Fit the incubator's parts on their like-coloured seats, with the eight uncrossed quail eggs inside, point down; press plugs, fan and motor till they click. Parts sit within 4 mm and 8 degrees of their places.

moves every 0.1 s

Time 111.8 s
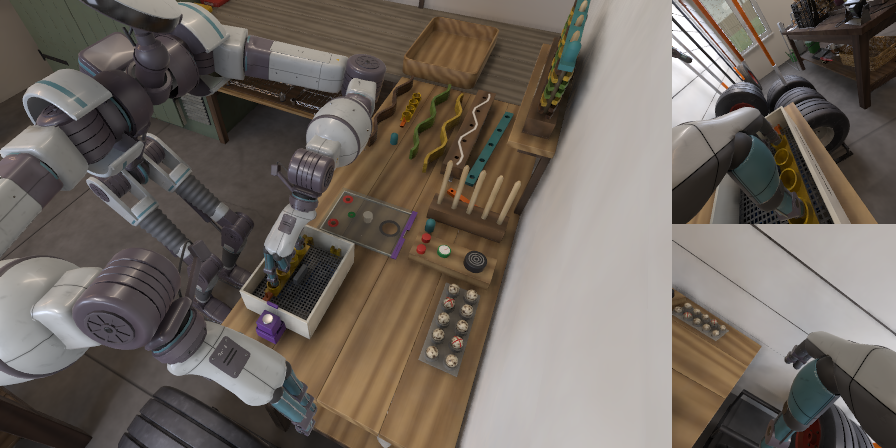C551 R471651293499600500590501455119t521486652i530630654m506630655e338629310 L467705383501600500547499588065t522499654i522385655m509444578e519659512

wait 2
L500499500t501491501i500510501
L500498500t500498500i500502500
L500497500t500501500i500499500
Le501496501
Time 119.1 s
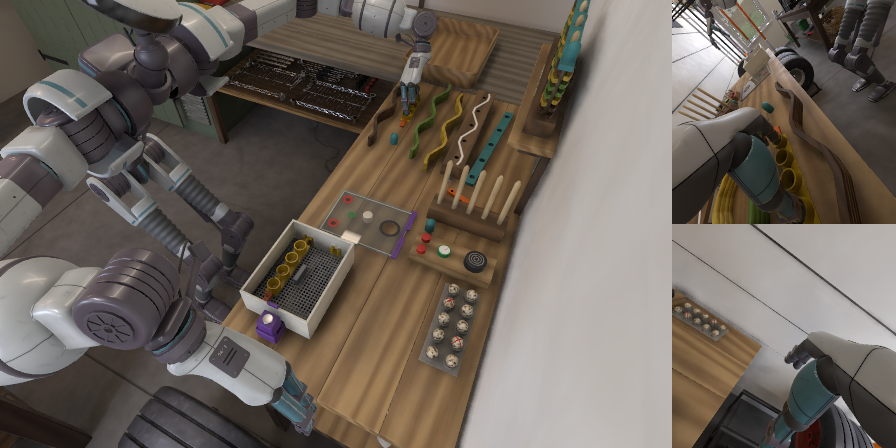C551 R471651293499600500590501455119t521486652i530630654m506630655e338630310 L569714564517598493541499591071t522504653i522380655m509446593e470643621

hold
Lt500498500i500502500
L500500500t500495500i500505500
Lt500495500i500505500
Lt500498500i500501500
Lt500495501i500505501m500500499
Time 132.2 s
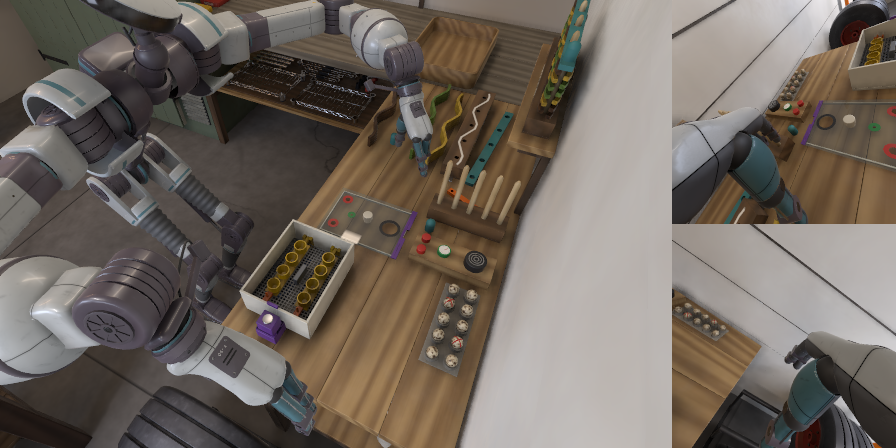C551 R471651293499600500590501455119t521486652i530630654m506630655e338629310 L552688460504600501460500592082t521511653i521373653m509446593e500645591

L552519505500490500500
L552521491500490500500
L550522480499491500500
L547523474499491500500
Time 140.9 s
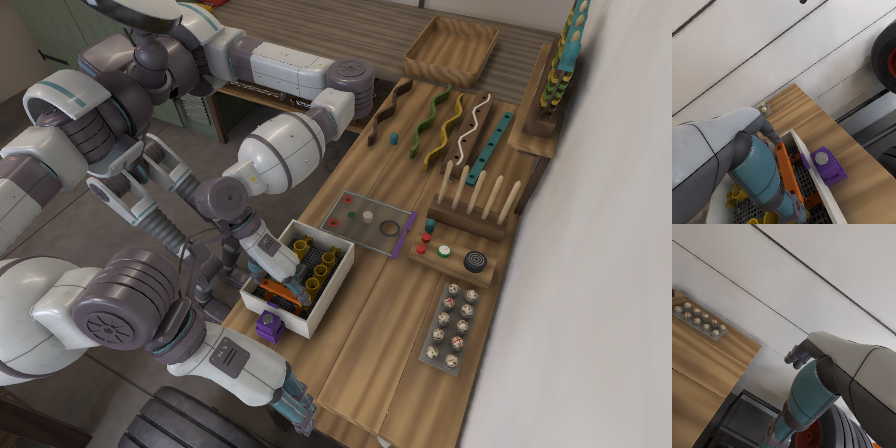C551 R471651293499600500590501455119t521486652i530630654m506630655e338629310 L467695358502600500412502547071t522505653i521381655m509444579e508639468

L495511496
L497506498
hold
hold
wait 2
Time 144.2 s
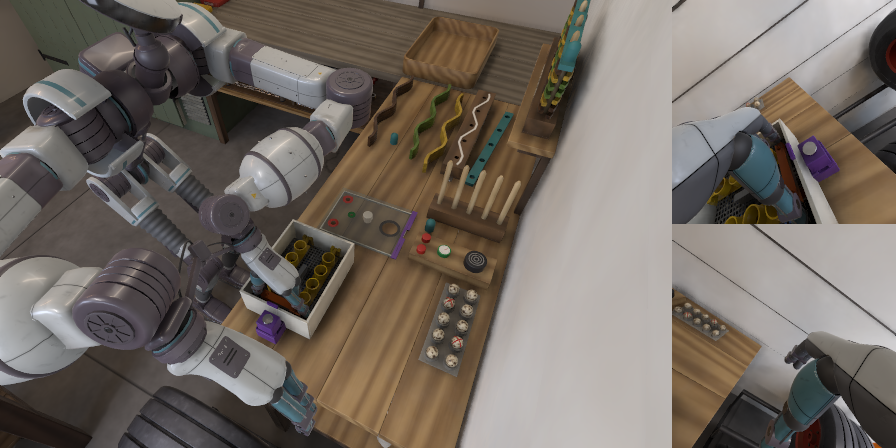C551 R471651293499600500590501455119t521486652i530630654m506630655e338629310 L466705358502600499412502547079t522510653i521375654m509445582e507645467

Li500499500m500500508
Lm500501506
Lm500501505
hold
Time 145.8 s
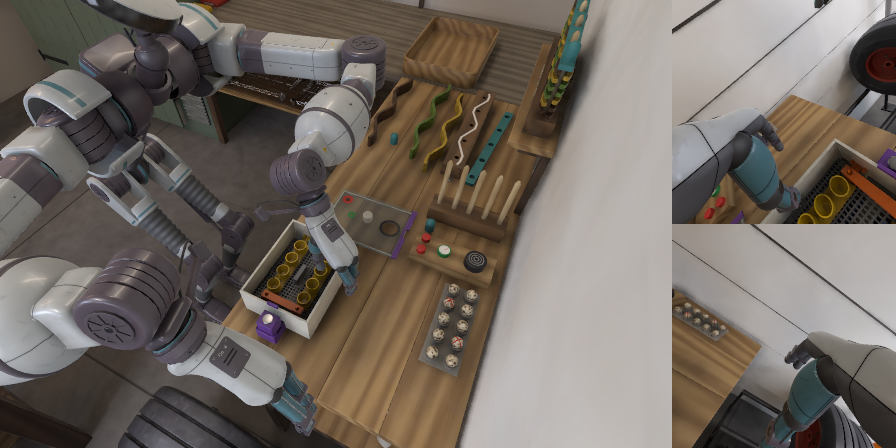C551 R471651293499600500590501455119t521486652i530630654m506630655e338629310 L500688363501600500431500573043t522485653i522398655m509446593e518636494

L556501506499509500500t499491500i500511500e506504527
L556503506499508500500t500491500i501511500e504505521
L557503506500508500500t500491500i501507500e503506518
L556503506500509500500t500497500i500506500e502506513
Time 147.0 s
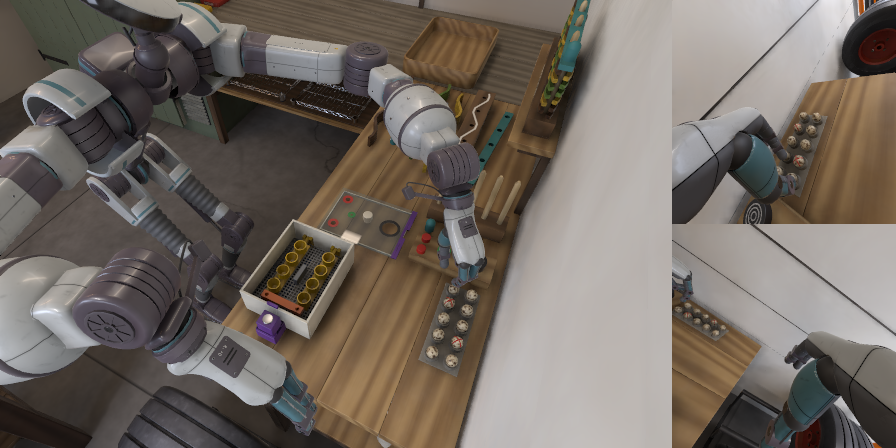C551 R471651293499600500590501455119t521486652i530630654m506630655e338629310 L566696370500600501464499593016t522468653i523418654m509446592e519646501

L516513501500505499500m500500501
L506509500
L502505500
L500502500
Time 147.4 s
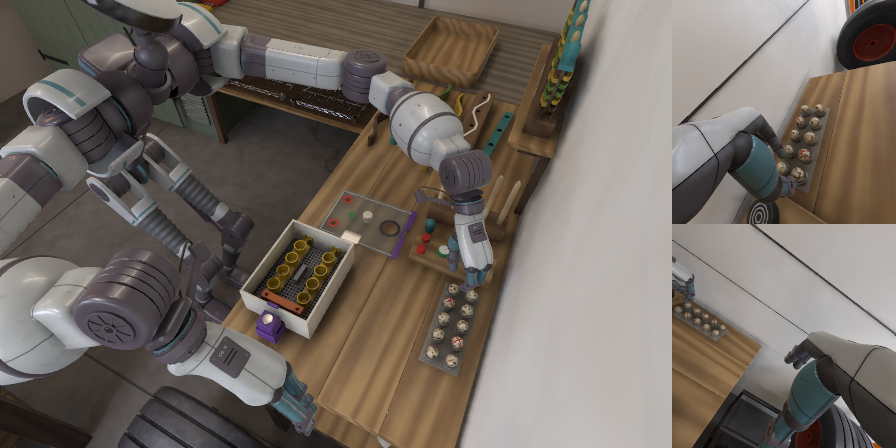C551 R471651293499600500590501455119t521486652i530630654m506630655e338629310 L570701370501600501469500595019t521469653i523415655m509446593e518649499

L500501500500500500500
hold
hold
hold
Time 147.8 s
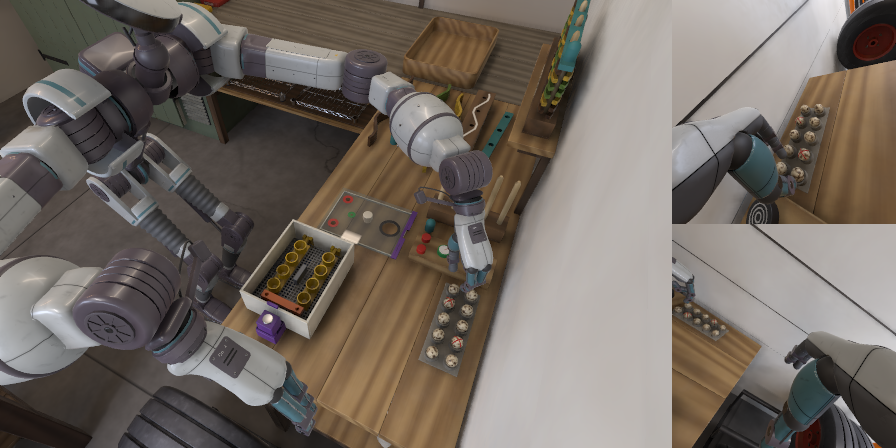C551 R471651293499600500590501455119t521486652i530630654m506630655e338629310 L570701370501600501469500595019t521469653i523415655m509446593e518649499

L499508499502500500500
L499516498503500500500
L499522497503500500500
L501522498502500500500
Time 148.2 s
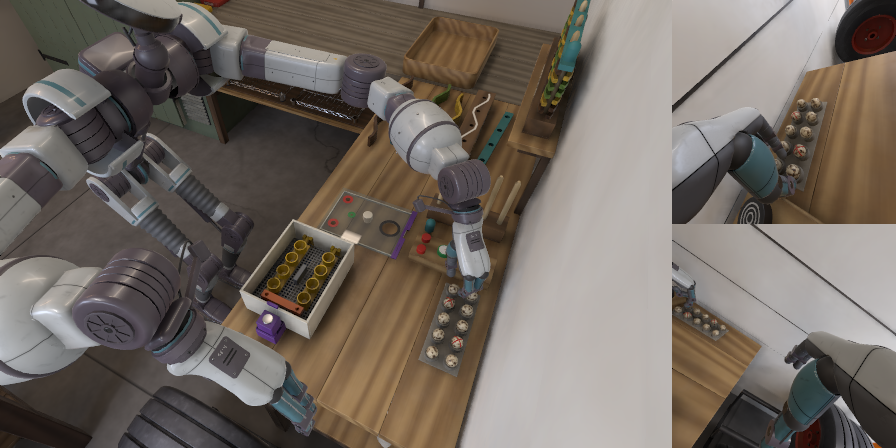C551 R471651293499600500590501455119t521486652i530630654m506630655e338629310 L570707369501600504469496595019t521469653i523415655m509446593e518651497

L500518499
L500513500
hold
L500502501
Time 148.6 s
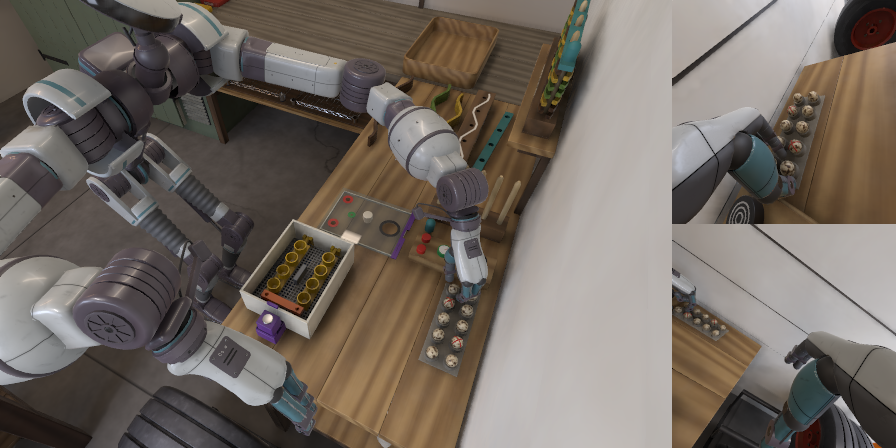C551 R471651293499600500590501455119t521486652i530630654m506630655e338629310 L570712369501600505469496595019t521469653i523415655m509446593e517654496

hold
Lt500496500i500504500
Lt500493500i501507500
Lt500490500i501510500
Lt500491500i501506500
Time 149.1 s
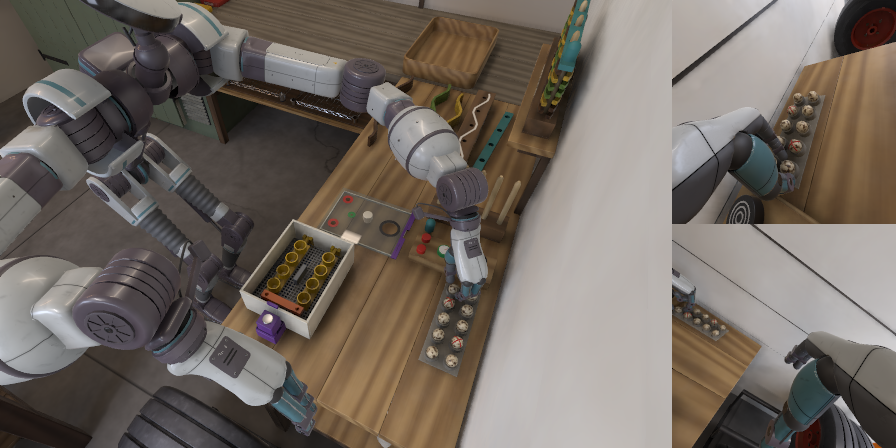C551 R471651293499600500590501455119t521486652i530630654m506630655e338629310 L570712369501600505469496595010t522463653i524421655m509446593e517654496

Lt500496500i501505500
Lt500499499i500504499m500500499
Lt501497498i501507498m500501496
Lt501496498
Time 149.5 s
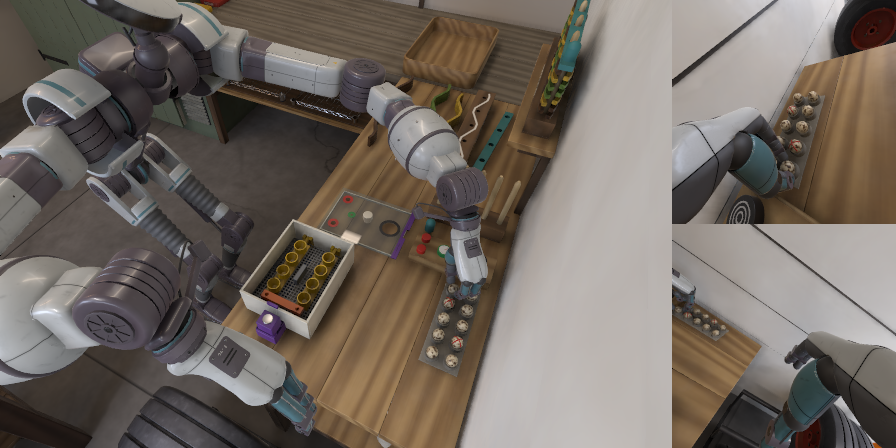C551 R471651293499600500590501455119t521486652i530630654m506630655e338629310 L570712369501600505469496595008t521462653i524423655m509446592e517654496

L500494500t501492498i501507498m500500496e501494501
L499484500m500500496e502488501
L499476500m500500496
L499478499t501493499m500500496
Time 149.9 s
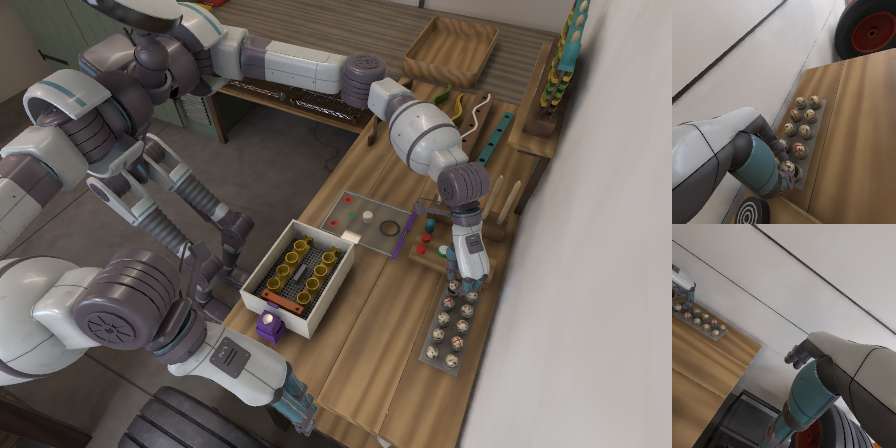C551 R471651293499600500590501455119t521486652i530630654m506630655e338629310 L570706369501600505469496595007t521462653i524424655m509446586e518650496

L500485500
L501491499m500500496
L501496500
hold
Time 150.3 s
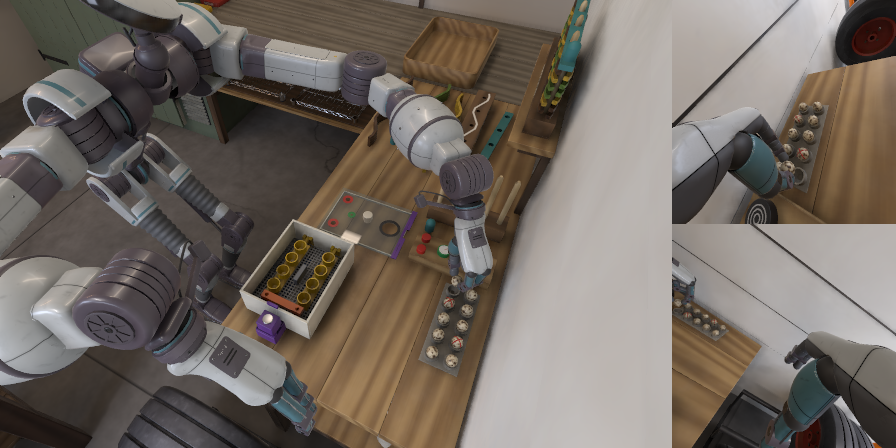C551 R471651293499600500590501455119t521486652i530630654m506630655e338629310 L570702369501600505469496595007t521462653i524424655m509446583e518648496

Lm500499499
hold
L500500500
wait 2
L490492499
L478484499
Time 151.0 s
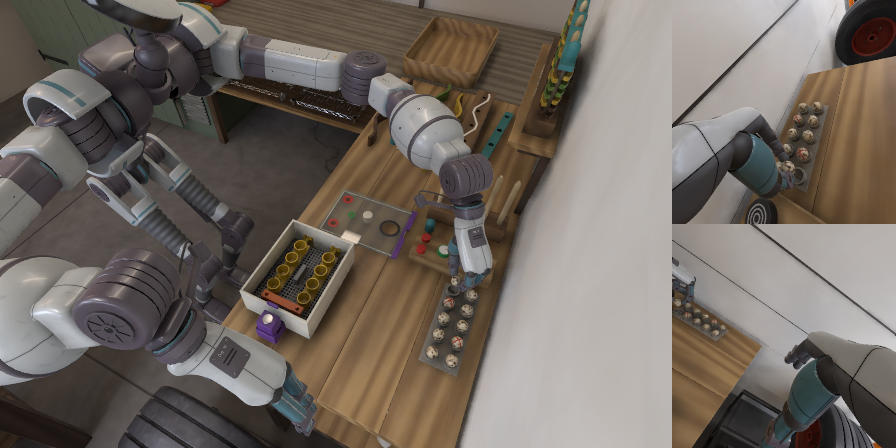C551 R472651293499600500590501455119t521486652i530630654m506630655e338629310 L569701369501600505469496595007t521462653i524424655m509445581e518648497

L464476501500501500500e504486518
L454475505e505483522
L448476508
L445481511499500501500
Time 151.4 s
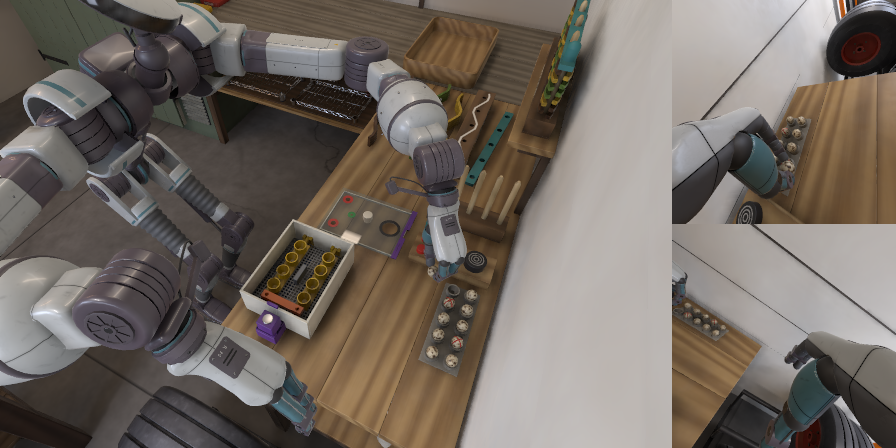C551 R471651293499600500590501455119t521486652i530630654m506630655e338629310 L555692370502600504469496595007t521462653i524424655m509445581e520642505

L444485514e503491527
L444488517500501501500e502491526
L443491518e502492521
L443494519e501495519
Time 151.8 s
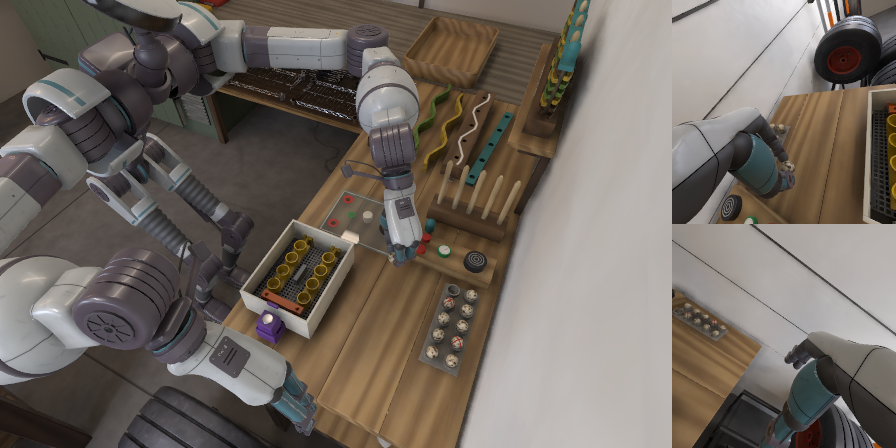C551 R471651293499600500590501455119t521486652i530630654m506630655e338629310 L529686377502600503470498595007t521462653i524424655m509445581e521639516

L444496519500500501500e501496519
L445495520e500495516
L444500522e500498513
L444498521500501501500e500497512
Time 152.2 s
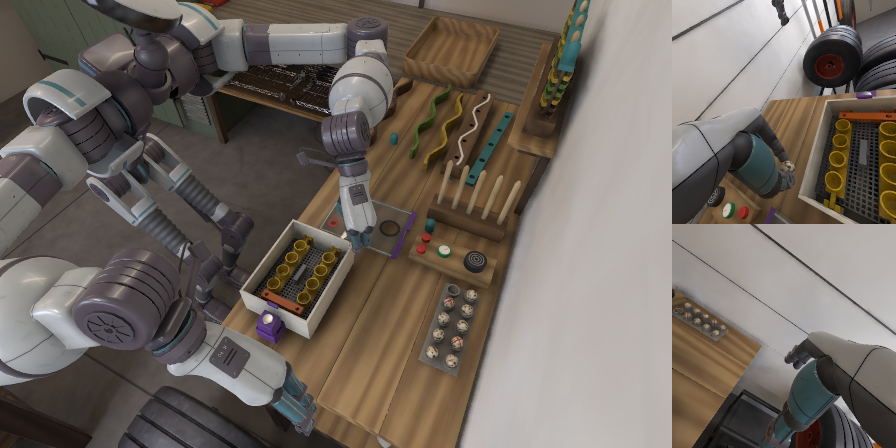C551 R471651293499600500590501455119t521486652i530630654m506630655e338629310 L506685385502600502470498595007t521462653i524424655m509445581e521637523

L444503521e500500508
L446505520e500502505
L450511519500500501500e500505503
L456515516e500507500
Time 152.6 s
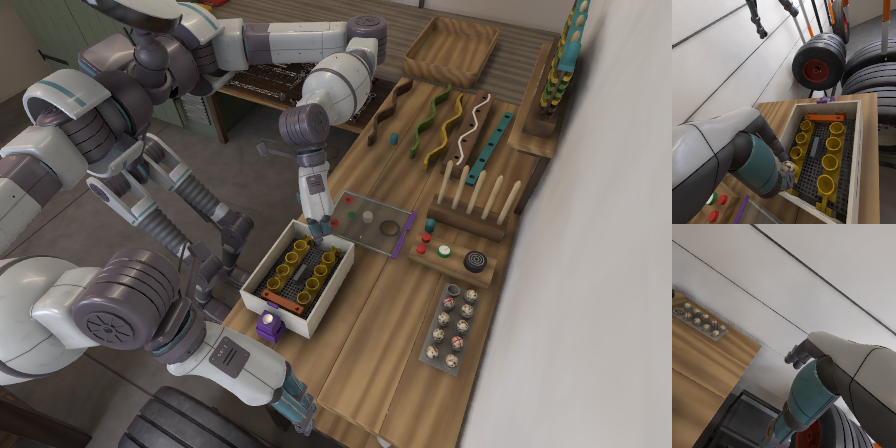C551 R471651293499600500590501455119t521486652i530630654m506630655e338629310 L484687394502600501470499595007t521462653i524424655m509445581e521638525

L469517511
L483514505
L493511502
L497507501500501501500
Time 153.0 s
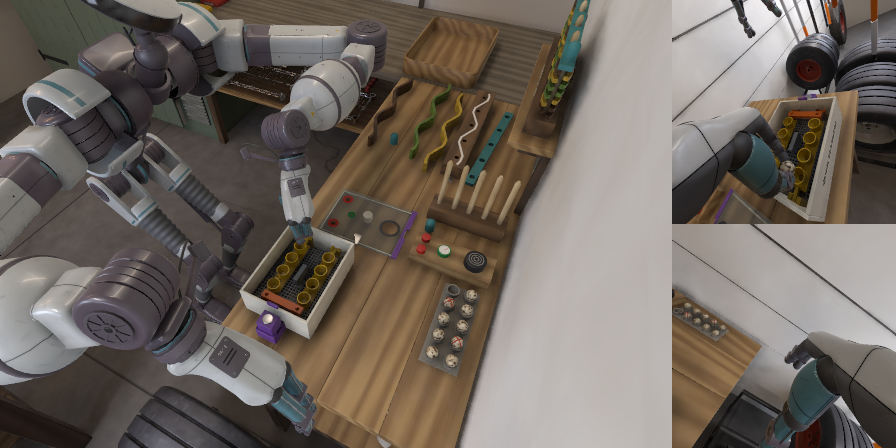C551 R471651293499600500590501455119t521486652i530630654m506630655e338629310 L475693397501600502470499595007t521462653i524424655m509445581e521641525

hold
hold
hold
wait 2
L501504500
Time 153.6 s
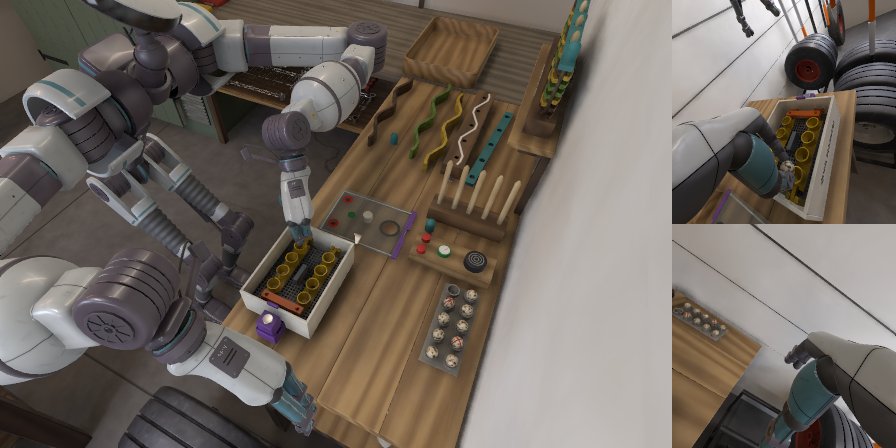C551 R471651293499600500590501455119t521486652i530630654m506630655e338629310 L475694397501600501471499596007t521462653i524424655m509445581e521642525

L501508501499500500500
L500510501
L500509501499500500500
L500509500
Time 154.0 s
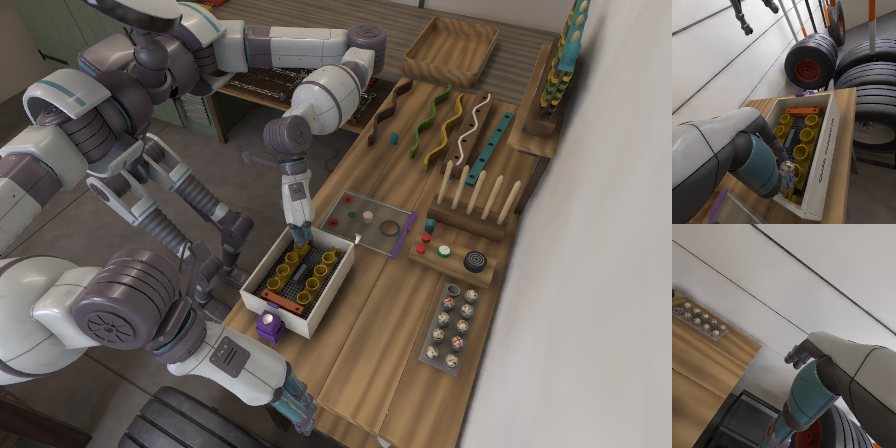C551 R471651293499600500590501455119t521486652i530630654m506630655e338629310 L475697397501600500471500596007t521462653i524424655m509445581e521645526

L500510500
L500510500
L500509500t501495499i500505499e500503500
L500506500t500498500i500502500e500501500
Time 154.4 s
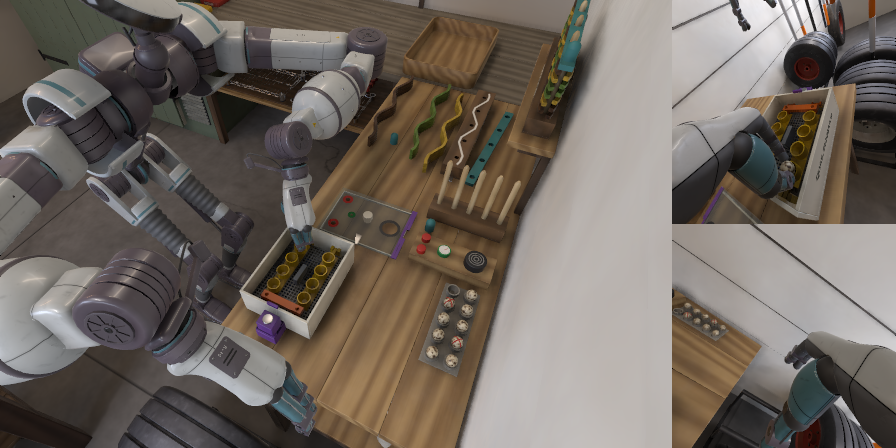C551 R471651293499600500590501455119t521486652i530630654m506630655e338629310 L475701397501600500471500596007t521462653i524424655m509445581e521647526

Lt500501500i500499500
hold
Lt500501500
Lt500501500i500499500
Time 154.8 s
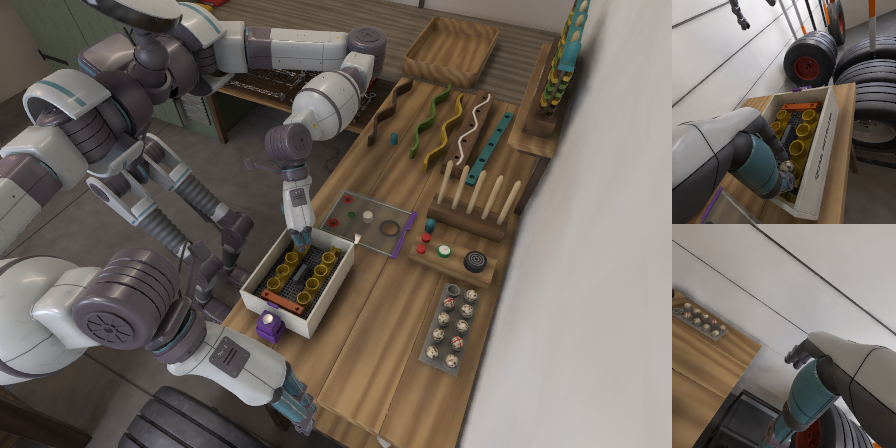C551 R471651293499600500590501455119t521486652i530630654m506630655e338629310 L475702397501600500471500596010t521464654i524422655m509445581e521647526

Lt500503500i499497500
Lt500505500i499495500
Lt500503500m500500503
Lm500499505
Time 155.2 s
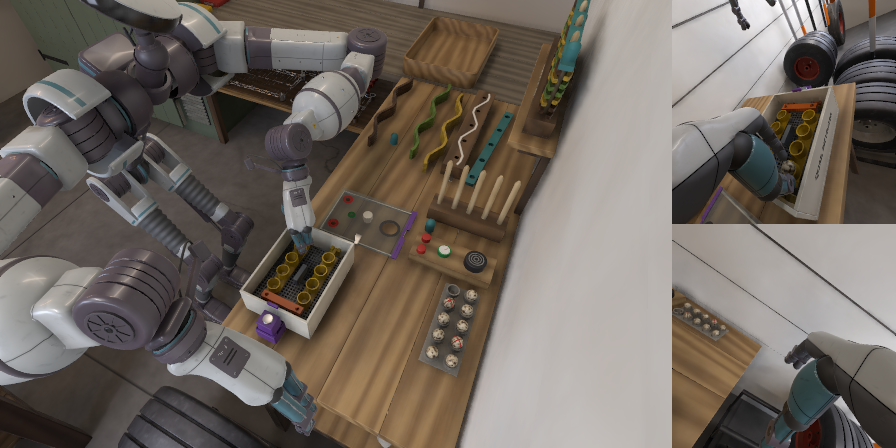C551 R471651293499600500590501455119t521486652i530630654m506630655e338629310 L475702397501600500471500596016t521468654i523418655m509445582e521647526

Lt500499500m500500506
Lm500499505
Lm500500503
Lm500500503
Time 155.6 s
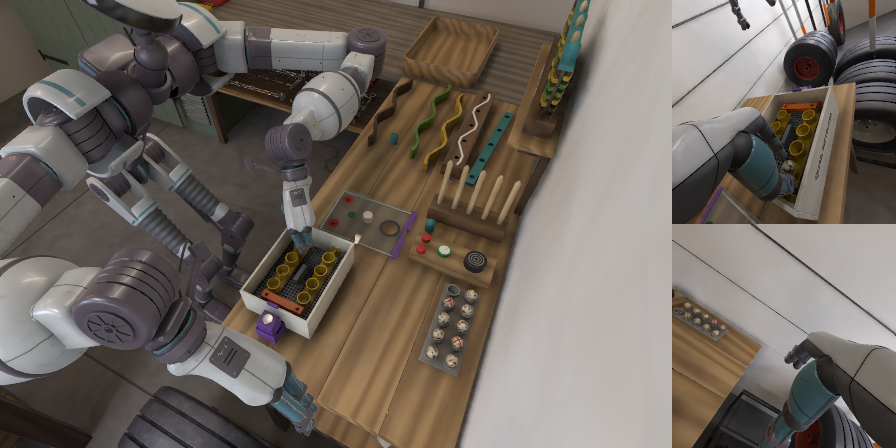C551 R471651293499600500590501455119t521486652i530630654m506630655e338629310 L475702397501600500471500596016t521467654i523417655m509445588e521647526

Lm500500503
hold
Lm500500502
hold
Lm500501502
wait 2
L506490496500499500500t500502500i500498500
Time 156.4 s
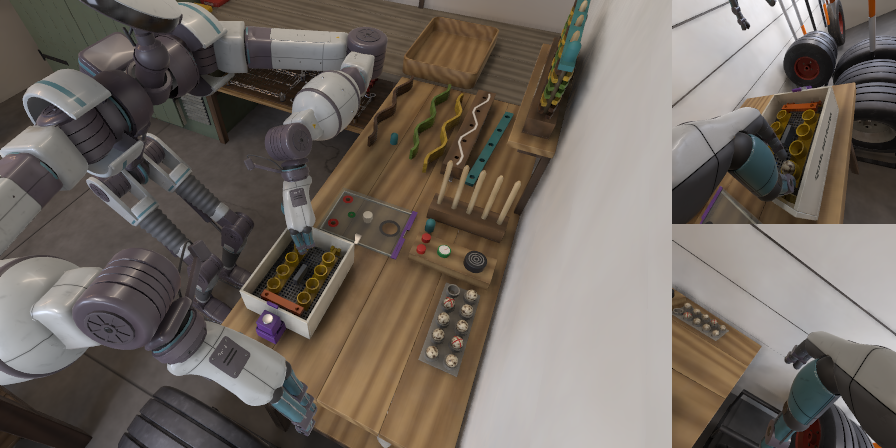C551 R471651293499600500590501455119t521486652i530630654m506630655e338629310 L475702397501600500471500596015t521467654i523417655m509446593e521647526

L514480492500497500500
L529474487500496500500t500502500e501483497
L541477484500495500500e501484498
L550482482500495500500e501488499
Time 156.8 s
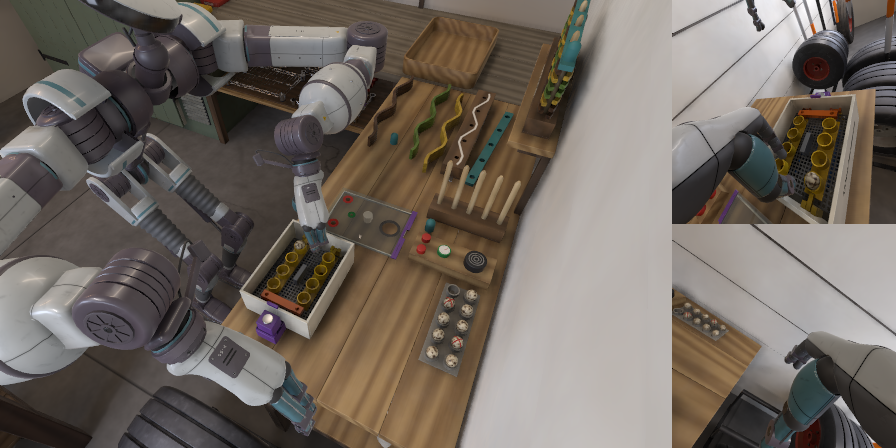C551 R471651293499600500590501455119t521486652i530630654m506630655e338629310 L483694393501600500467500594018t521469654i523415655m509446593e521642525

L554487482500496500500e500492496
L556491483500496500500e500495496
L557493484499496499500e500498495
L557497484499496499500e500500493
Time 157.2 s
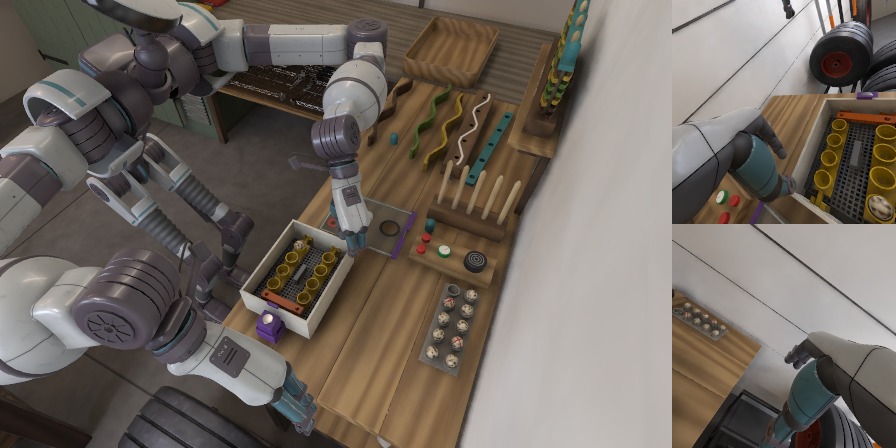C551 R471651293499600500590501455119t521486652i530630654m506630655e338629310 L508688385500600501461499592018t521469654i523415655m509446593e521639523

L557498484499497499500e500500490
L557500484500497499500e500501487
L557501484500496499500e500502484
L557502484500496499500e499502482
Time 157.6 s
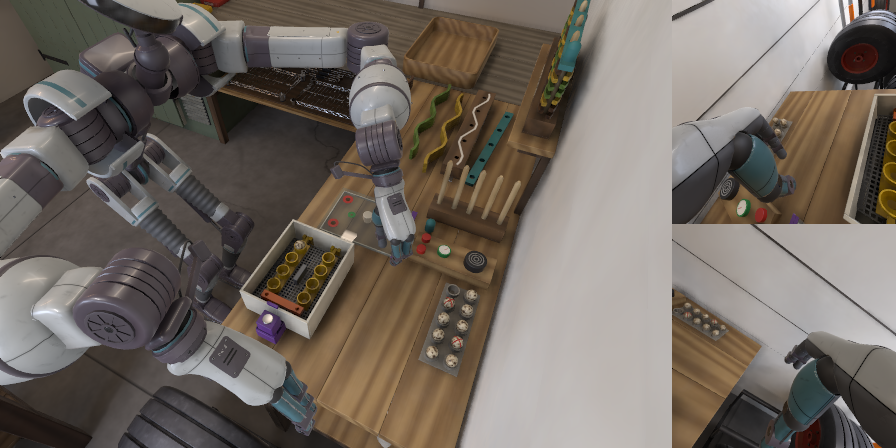C551 R471651293499600500590501455119t521486652i530630654m506630655e338629310 L532688379500600501457499590018t521469654i523415655m509446593e521639518

L556503484499496499500e499502479
L557504485499497499500e498503478
L557507485500497499500e497505474
L557508484500496499500e496505469
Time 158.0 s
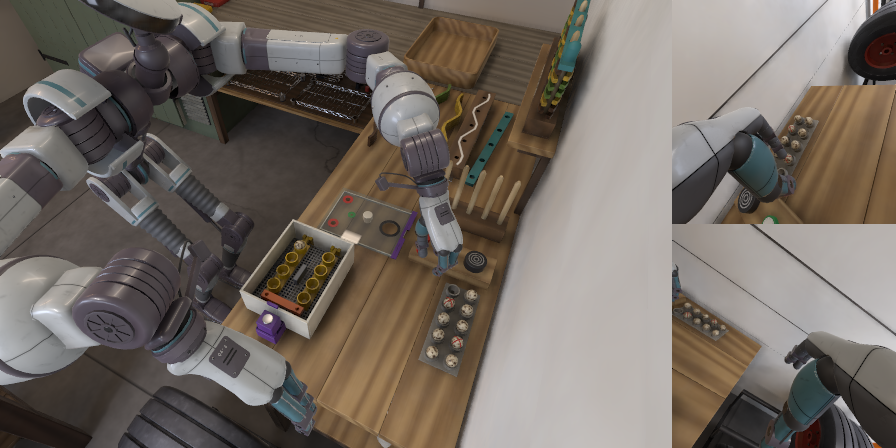C551 R471651293499600500590501455119t521486652i530630654m506630655e338629310 L552689373500600501453499588018t521469654i523415655m509446593e520640508

L555512484500495498500e495506466
L550516485499496498500e494509467
L544519487499496498500e493510469
L530520492
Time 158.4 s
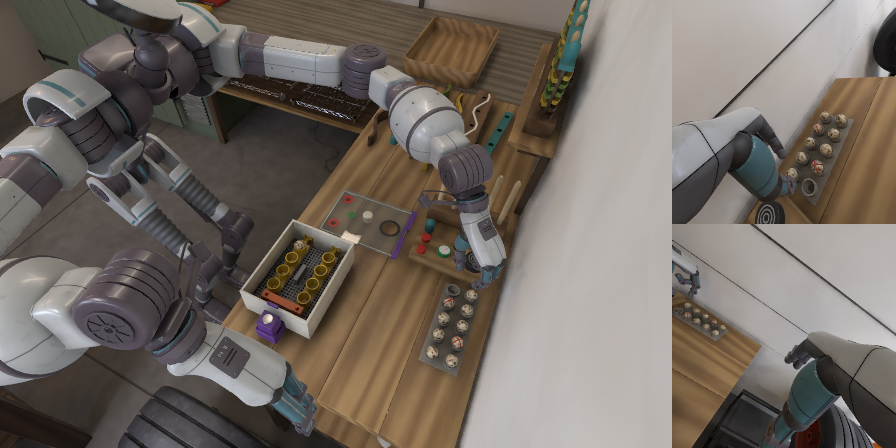C551 R471651293499600500590501455119t521486652i530630654m506630655e338629310 L576695366500600501448499585018t521469654i523415655m509446593e517644494

L516518495500498499500
L506512497500498499500
L502508499
hold
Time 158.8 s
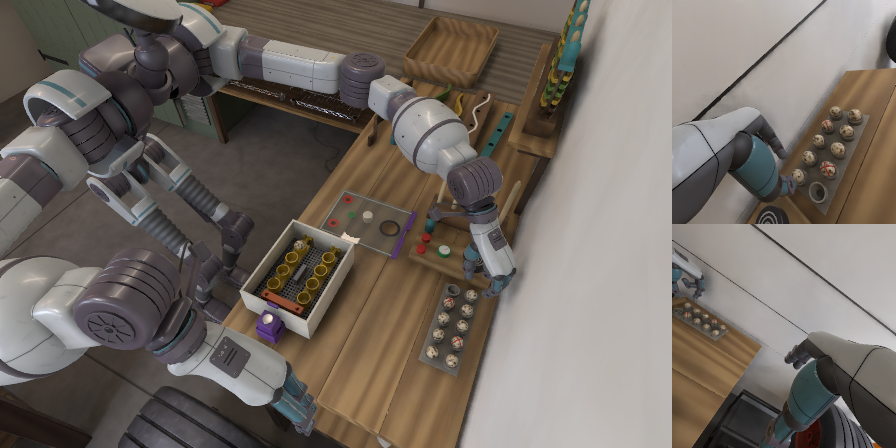C551 R471651293499600500590501455119t521486652i530630654m506630655e338629310 L580700365500600501445499584018t521469654i523415655m509446593e516646490

hold
hold
hold
hold
L501508500499500501500
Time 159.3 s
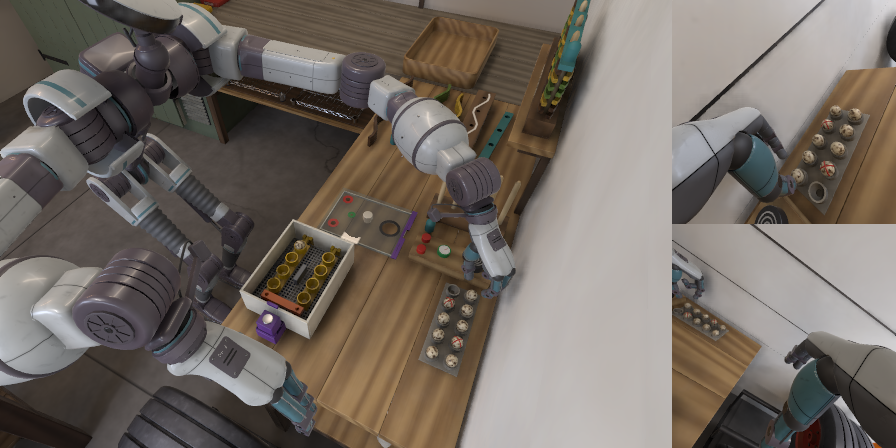C551 R471651293499600500590501455119t521486652i530630654m506630655e338629310 L580701365501600501445500584018t521469654i523415655m509446593e516646490

L502516501497500503500
L502523501
L501523501
L500518500
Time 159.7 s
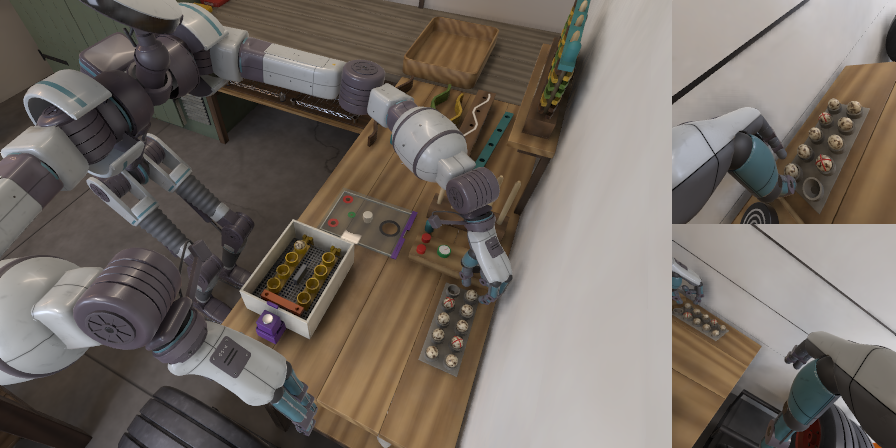C551 R472651293499600500590501455119t521486652i530630654m506630655e338629310 L581709365498600498445500584018t521469654i523415655m509446593e516652490

L499512500
L500506499
L500502500
hold
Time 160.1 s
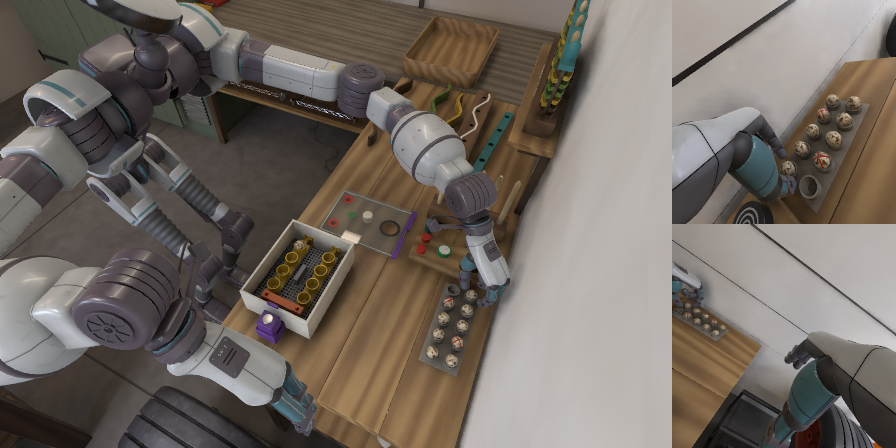C551 R471651293499600500590501455119t521486652i530630654m506630655e338629310 L581712365498600498445500584018t521469654i523415655m509446593e516654490

Lt500496500i500503500
Lt501493500i501507500
Lt500493500
Lt500494500i501507500
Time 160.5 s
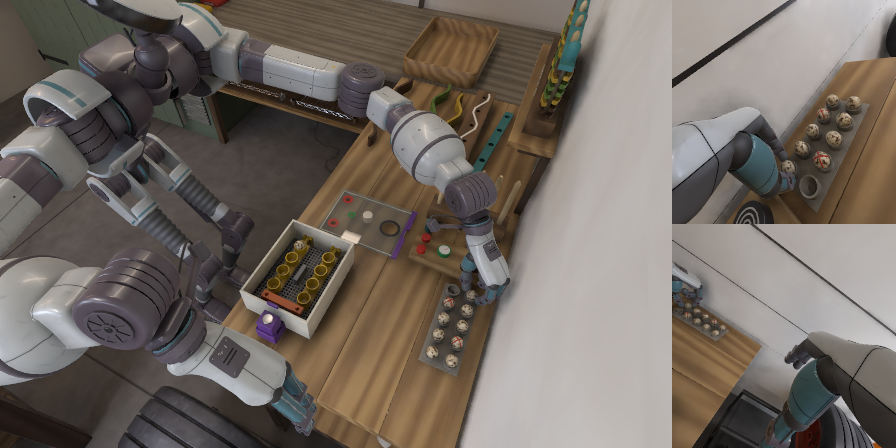C551 R471651293499600500590501455119t521486652i530630654m506630655e338629310 L581712365498600498445500584009t521463654i524421655m509446593e516654490

Lt500495500i501506500
Lt500497499i500504499
Lt501494498i501506498m500500497
L500501500500500501500m500501496
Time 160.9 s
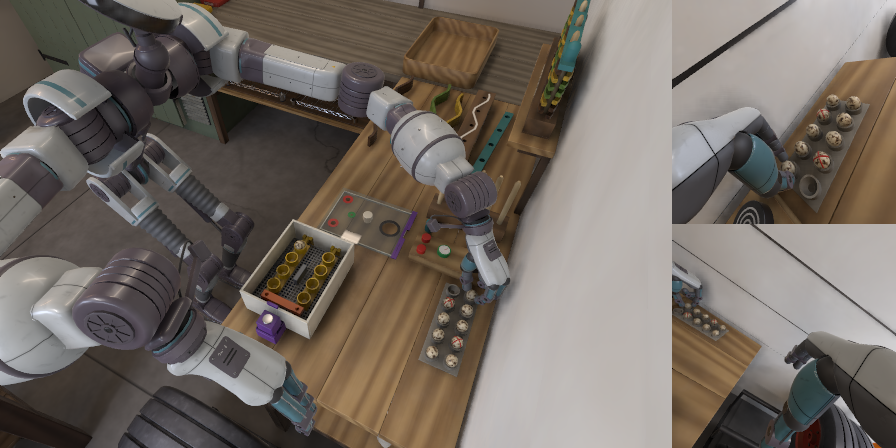C551 R471651293499600500590501455119t521486652i530630654m506630655e338629310 L581712365498600498445500584007t521462654i524423655m509446591e516654490

L500499500t501491498i501508498
L500489500m500500496e501491501
L500479499m500500496
L500475499
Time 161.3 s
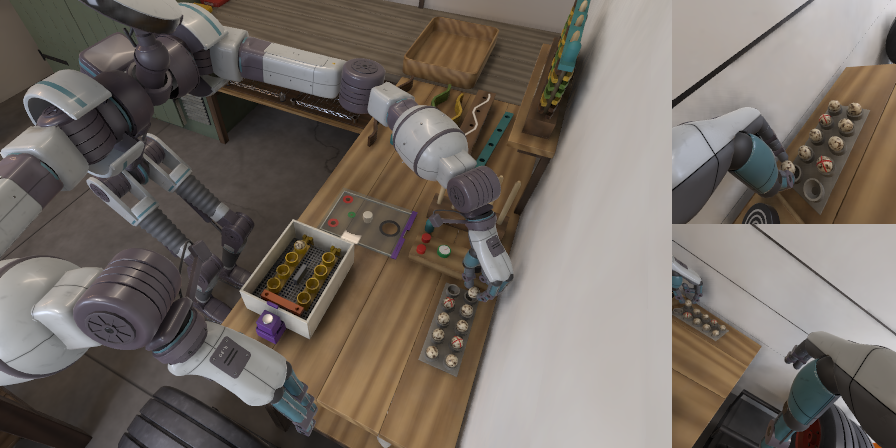C551 R471651293499600500590501455119t521486652i530630654m506630655e338629310 L581706365497600498445500584007t522461653i523423655m509446586e516651490

L499482500t500493498m500500496
L500488500
L500494500m500500496
L500498500
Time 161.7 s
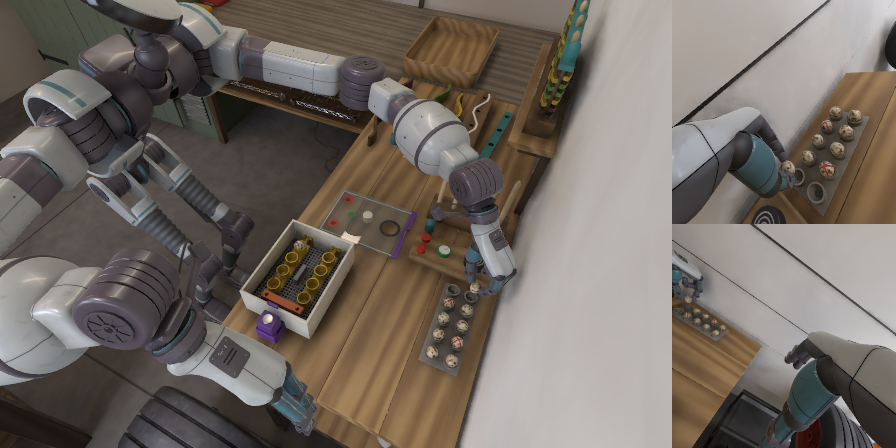C551 R471651293499600500590501455119t521486652i530630654m506630655e338629310 L580702365497600498445500584007t521461653i523423655m509446582e516648490

Lm500499498
hold
hold
L500500500
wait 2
L490494499500501500500
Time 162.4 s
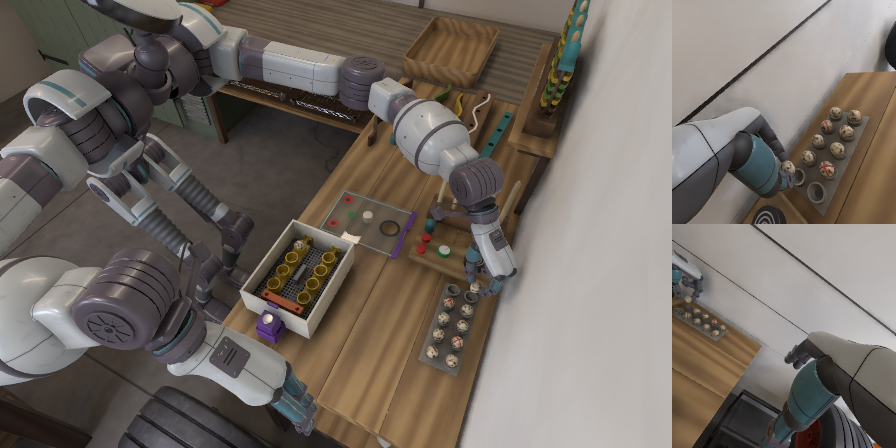C551 R471651293499600500590501455119t521486652i530630654m506630655e338629310 L580702365497600498445500584007t521461653i523423655m509445581e516648490

L479488499
L465482501500502499500e506489521
L456481504500503499500e506488527
L450480507499504499500e506490530
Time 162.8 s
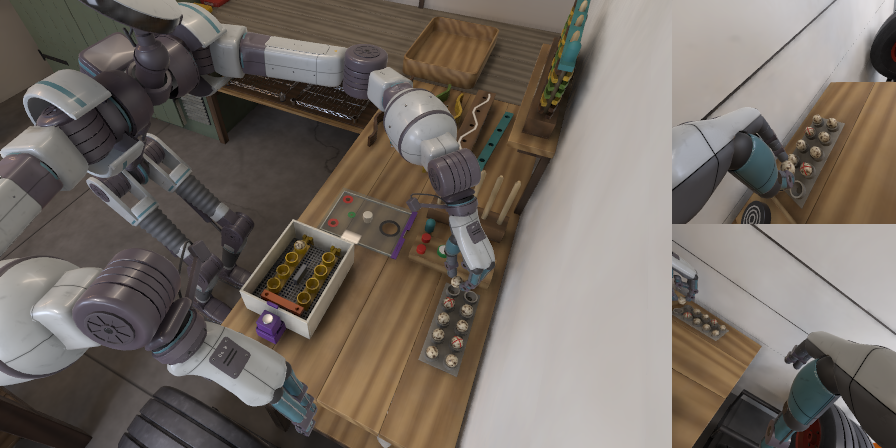C551 R471651293499600500590501455119t521486652i530630654m506630655e338629310 L565694366499600498448501586007t521461653i523423655m509445581e518645498

L448484510499505500500e506491528
L447487512500505500500e505491526
L447489514501504500500e503494526
L447488515500504500500e502493525
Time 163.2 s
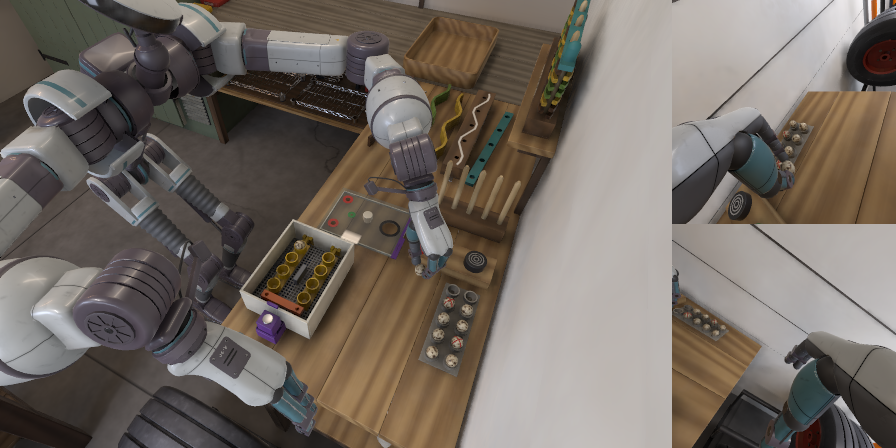C551 R472651293499600500590501455119t521486652i530630654m506630655e338629310 L544689371501600497453503588007t521461653i523423655m509445581e520641510

L447490516500505500500e502494522
L447491517500505500500e501495520
L447492517501504500500e501496517
L447491516500504501500e500494514
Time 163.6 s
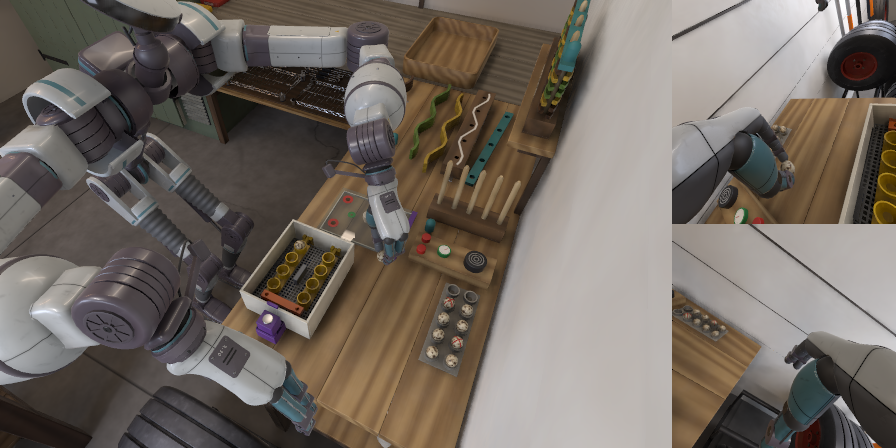C551 R471651293499600500590501455119t521486652i530630654m506630655e338629310 L522685378502600496459504591007t521461653i523423655m509445581e521639519

L447497517501505501500e501497515
L448497517500506500500e500497512
L448505518500506500500e500502511
L455511514500505500500
